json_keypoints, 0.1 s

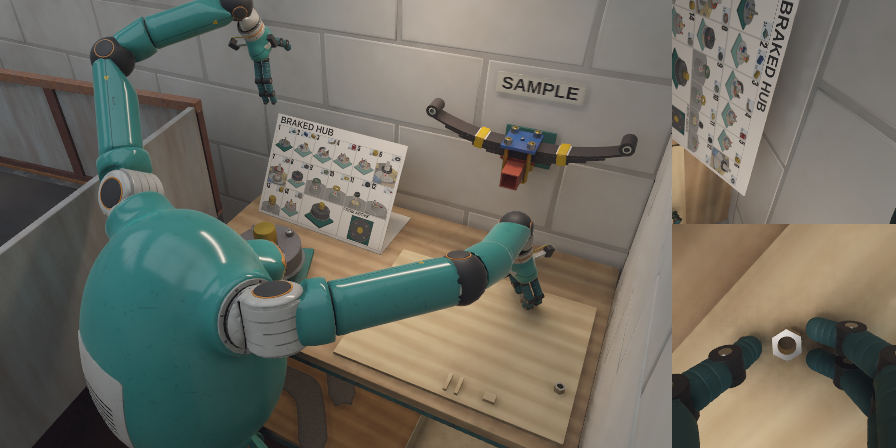R 658 -349 29, 25 -11 -96, -41 -91 0, 29, tips 0 -24 146, 12 22 147, -12 22 146. L 517 356 438, 48 10 -87, 76 44 47, 126, tips 0 86 138, 12 -85 140, -12 -86 139. Base. Camera -315 -777 1010, 53 60 -61, 73 -68 -4
{"right": {"points": [627.8, -335.3, 144.6, 667.8, -326.3, 29.2, 647.7, -370.8, 29.2], "thumb": [0.0, -23.5, 145.5], "index": [11.5, 22.4, 146.8], "middle": [-11.5, 22.5, 146.3]}, "left": {"points": [459.2, 344.0, 542.8, 573.0, 387.8, 473.1, 461.5, 323.6, 403.9], "thumb": [0.0, 86.4, 138.4], "index": [11.5, -85.0, 139.7], "middle": [-11.5, -85.7, 139.5]}, "base": [0.0, 0.0, 0.000]}

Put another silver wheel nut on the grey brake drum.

{"right": {"points": [628.0, -335.0, 143.7, 666.5, -329.2, 28.4, 649.5, -366.9, 28.2], "thumb": [0.0, -19.0, 145.5], "index": [11.5, 17.4, 146.8], "middle": [-11.5, 19.0, 146.8]}, "left": {"points": [459.6, 343.8, 542.6, 573.4, 387.7, 472.8, 461.8, 323.5, 403.7], "thumb": [0.0, 86.9, 138.7], "index": [11.5, -84.4, 140.4], "middle": [-11.5, -85.9, 139.6]}}
